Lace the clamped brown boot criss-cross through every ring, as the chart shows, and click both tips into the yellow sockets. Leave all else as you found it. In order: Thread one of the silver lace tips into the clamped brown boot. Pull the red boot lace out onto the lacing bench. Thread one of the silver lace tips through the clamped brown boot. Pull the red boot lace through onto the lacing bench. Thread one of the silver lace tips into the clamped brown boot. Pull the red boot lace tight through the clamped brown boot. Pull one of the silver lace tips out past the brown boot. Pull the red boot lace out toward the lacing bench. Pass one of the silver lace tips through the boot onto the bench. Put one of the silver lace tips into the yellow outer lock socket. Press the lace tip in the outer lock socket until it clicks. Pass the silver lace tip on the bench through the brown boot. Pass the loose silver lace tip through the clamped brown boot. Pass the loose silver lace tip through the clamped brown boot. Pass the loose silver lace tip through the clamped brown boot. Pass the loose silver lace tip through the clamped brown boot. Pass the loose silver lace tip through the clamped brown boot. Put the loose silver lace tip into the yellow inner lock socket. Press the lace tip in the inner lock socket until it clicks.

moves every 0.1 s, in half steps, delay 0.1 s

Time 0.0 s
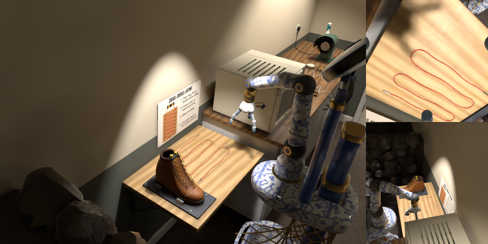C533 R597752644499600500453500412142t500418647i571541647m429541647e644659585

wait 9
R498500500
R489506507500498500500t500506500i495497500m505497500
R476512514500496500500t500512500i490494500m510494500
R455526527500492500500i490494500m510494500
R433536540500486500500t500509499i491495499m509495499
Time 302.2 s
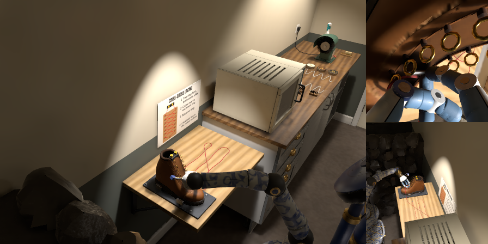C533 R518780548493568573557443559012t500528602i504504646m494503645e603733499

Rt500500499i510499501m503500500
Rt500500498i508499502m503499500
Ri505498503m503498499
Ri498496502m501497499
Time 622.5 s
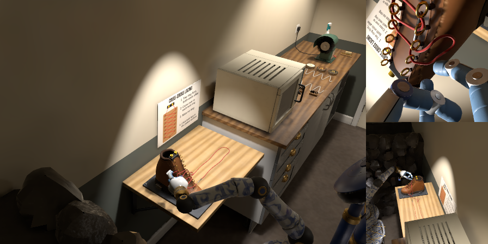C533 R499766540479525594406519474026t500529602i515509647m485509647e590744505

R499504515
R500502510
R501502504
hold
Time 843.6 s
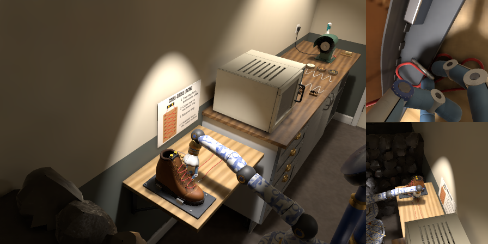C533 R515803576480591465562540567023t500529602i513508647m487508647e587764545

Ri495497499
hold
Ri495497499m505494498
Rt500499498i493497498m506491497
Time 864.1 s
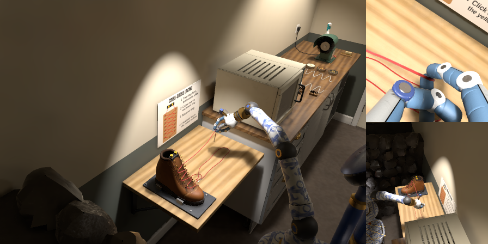C533 R556761635433571520544517588014t500527599i507504647m492504647e629728549

R526542469489504480500
R529534465486502475500t500500501
R530530462483502471500
R529524458483502469500t500501502
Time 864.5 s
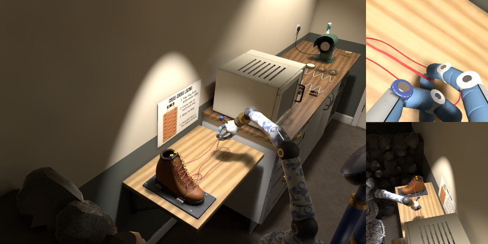C533 R561770629443581516548516586014t500527599i507504647m492504647e629724544

R531522458483502469500t500501502
R530518462483500473500
R529514467486500476500t500500498
R528510469489502480500t500499498
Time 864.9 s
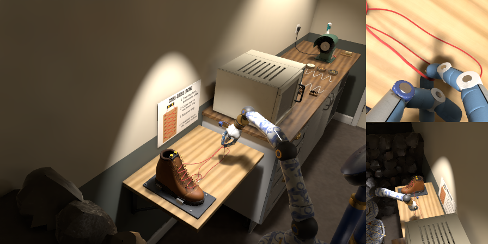C533 R568775620461592507552516584014t500528601i507504647m492504647e626723542

R528508469492502483500t500499498
R528508469492500485500
R528506469492500485500
R524506472492500485500
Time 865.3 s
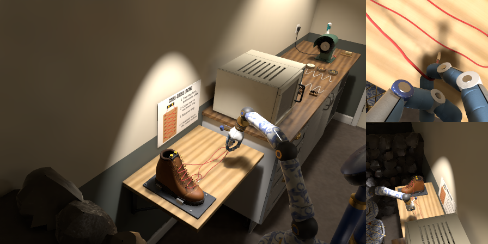C533 R574777614473596501555514582014t500527599i507504647m492504647e625721539

R521504477493500487500t500500501
R513504485t500501502
R507502494
hold
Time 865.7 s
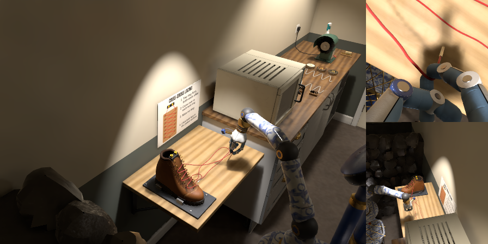C533 R579779609481598497556513582014t500527600i507504647m492504647e625719537

Rt500500498
Rt500499498
Rt500499498
hold
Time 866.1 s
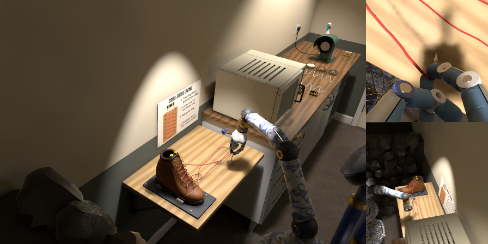C533 R579779609481598497556513582014t500528599i507504647m492504647e626719537

hold
R498508499499500496500t500500501
R498518499498500492500
R495526497498502492500t500501502
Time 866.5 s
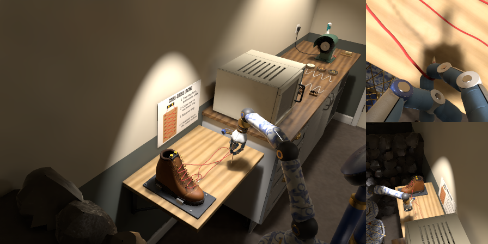C533 R579779609482598497556513582014t500527599i507504647m492504647e625719537

R497530497500502492500t500501502
R491528490500500492500
R486526485500500492500t500499498
R485526481501500494500t500499498
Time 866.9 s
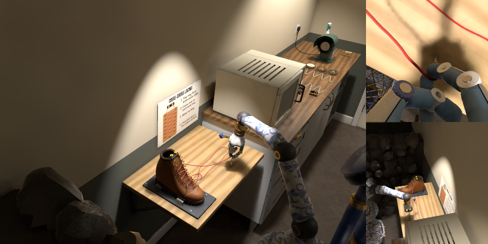C533 R578785607487599496557510581014t500528601i507504647m492504647e623720537

R485524481503500493500t500499498
R485524479
R484524477501500496500
R484524477501500494500
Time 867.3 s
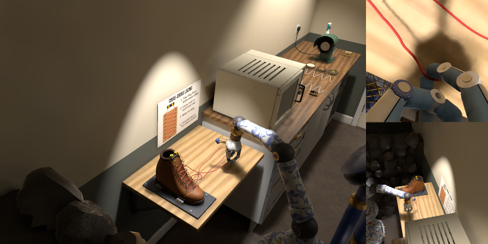C533 R575790603492600497558507581014t500527599i507504647m492504647e620720535

R483522479503500493500t500501501
R483522479t500501502
R482522477501500496500t500501502
R482524477501500496500
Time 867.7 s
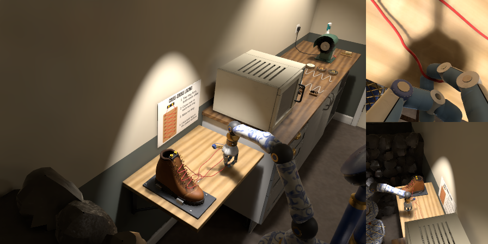C533 R572795599496600499558504581014t500528600i507504647m492504647e618719533

R482524477501500496500t500499499e495500495
R487518480501500496500t500499498
R490516484501500496500
hold
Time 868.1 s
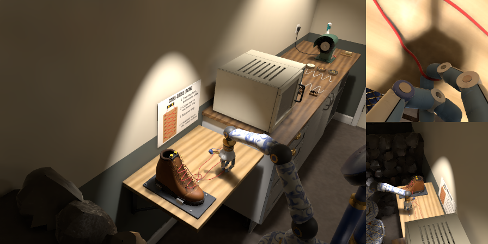C533 R569800594499600499558501581014t500527600i507504647m492504647e616719531

hold
R500500500
Rt500500501
Rt500501502
Ri505503500m495503500
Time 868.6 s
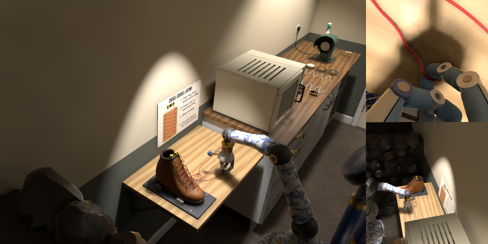C533 R568801593500600500558500581014t500527599i507504647m492504647e616719531

hold
Rt500499498i505503500m495503500
Ri505503500m495503500
Ri505503499m495503499
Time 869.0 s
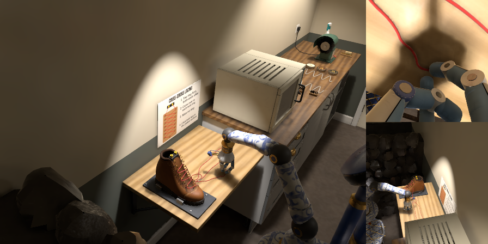C533 R568801593500600499558500581020t500528600i511506647m488506647e616719531

Ri505503499m495503499
Ri505503499m495503499
Ri507504500m494504500
Rt500501501i507504501m493504500
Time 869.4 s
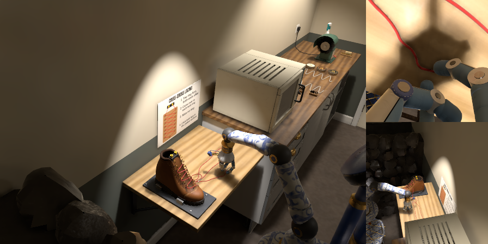C533 R568801593500600499558500581028t500527598i516509645m483509646e616719531

Rt500501502i508505501m493505501
Rt500501502i507504501m493504501
Rt500501503
hold
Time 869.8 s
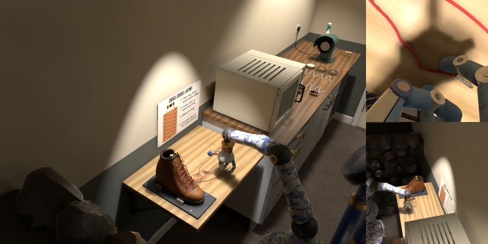C533 R568801593500600499558500581041t500528600i525514646m476514646e616719531

Rm498501500
hold
R500494500
R500484500
R500470502
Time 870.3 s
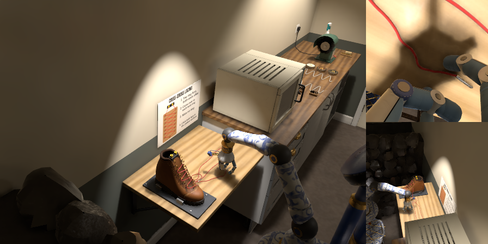C533 R568801593500600499558500581045t500529602i527516647m472516647e616719531

R503454503
R503446503
R503442505502500500500
R503450503
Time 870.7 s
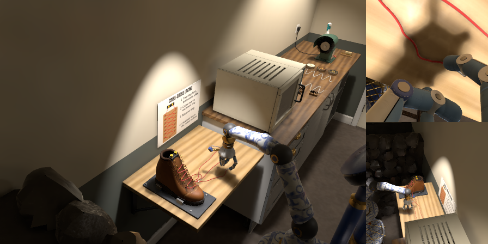C533 R568793594500600500558500581046t500529602i527516647m472516647e617718530

R502462501
R502478501
R500490502
hold
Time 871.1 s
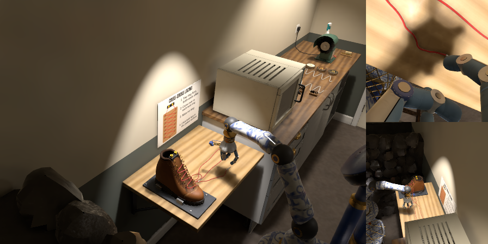C533 R569785594500600501558500581045t500529602i527516647m472516647e617718529

hold
R500500500500492500500
R500502502500482498500
R503502505498464499500
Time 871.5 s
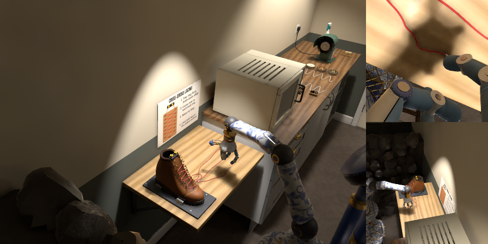C533 R569784594500600500557500582046t500529602i527516647m472516647e617718529

R504504507496448499500
R504504509495430497500
R505506511495416497500
R505506511493408497500
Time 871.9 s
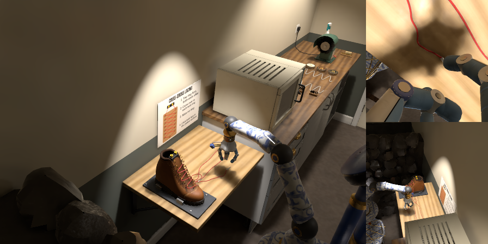C533 R569785596502600499524501597046t500529602i527516647m472516647e617719532

R507508511493404497500
R507506511491404498500
R507508511491404498500
R505506513492404500500
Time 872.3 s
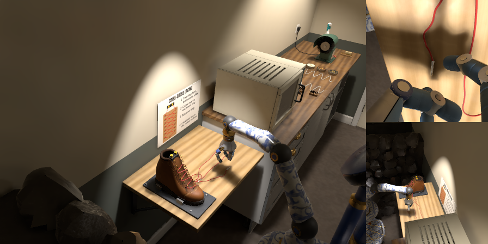C533 R571786598505600497458505591046t500529602i527516647m472516647e618722537

R507506511494404499500
R507506513498406499500
R507508511501406496500
R507508511503404493500e515494503
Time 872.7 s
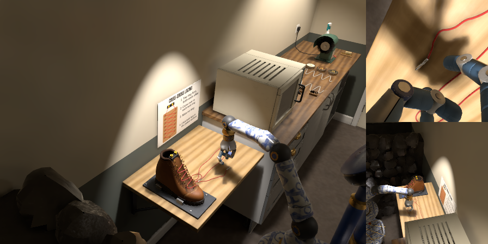C533 R572788601508600497410508544046t500529602i527516647m472516647e619724540

R506506509504404491500e516494500
R507506511502406491500e514494499
R505506511502410489500
R505506511501422487500
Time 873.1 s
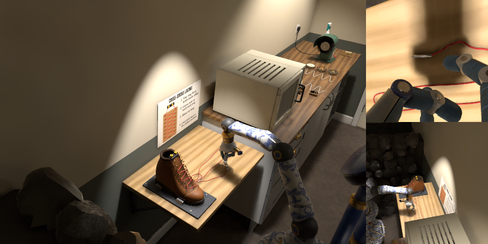C533 R573790603512599507404513477045t500529602i527516647m472516647e622723540

R506504507499436488500
R503502505500456492500
R503502503501472496500
hold
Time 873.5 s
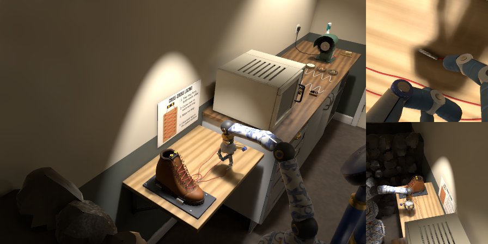C533 R574790605515598514425520436046t500529602i527516647m472516647e623722540

R500500500500496498500
hold
hold
Rt500489511i495497490m505497490
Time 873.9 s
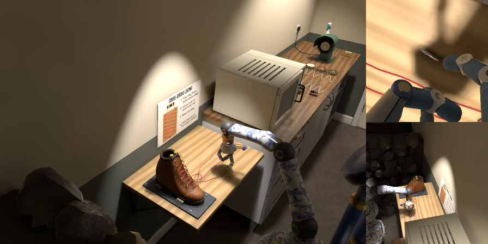C533 R575791605515598515430521432045t500529602i527516647m472516647e623722540

Rt500463527i500500487m501499487
Rt500441532i507504494m494504494
Rt500449527i513508505m488507505
Rt500459519i515509510m485509510
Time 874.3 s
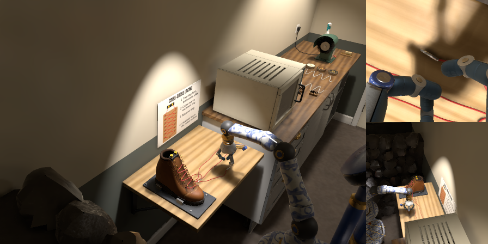C533 R575791605515598515430521432025t500498627i526515636m475515636e623722540

Rt500471511i512507506m488507506
Rt500476506i514508503m485508503
Rt500479501i516509501m483509501
Rt500479500i516509501m482511501
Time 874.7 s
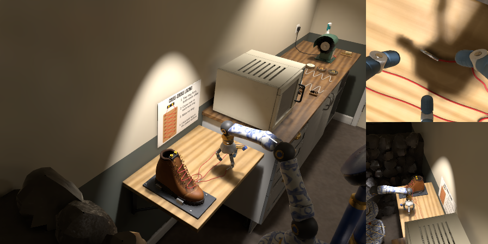C533 R575791605515598515430521432081t500452646i542524645m458524646e623722540

Rt500480500i517510500m483510500
Rt500483501i518510500m483510500
Rt500486501i511506501m490506501
Rt500492500i506504500m493504500
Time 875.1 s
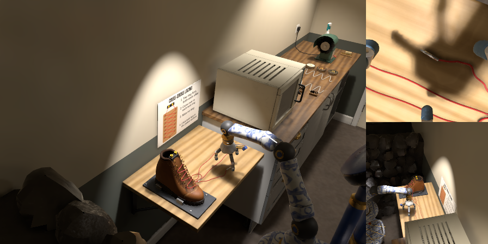C533 R575791605515598515430521432130t500427647i563536647m437537647e623722540

Rt500496500i503502500m497501500
hold
Rt500499500
hold
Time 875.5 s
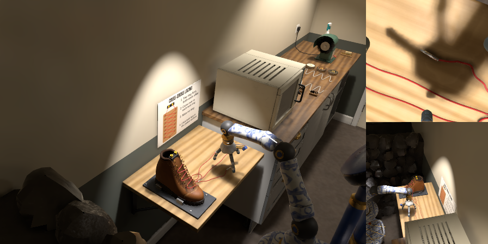C533 R575791605515598515430521432142t500418647i571541647m429541647e623722540

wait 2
Rt500501500i499499500m501500500
Rt500507500i494496500m506497500
Rt500512500i490494500m511494500
Ri490494500
Rt500509499i490495499m509495499
Rt500506500i490495500m509495500
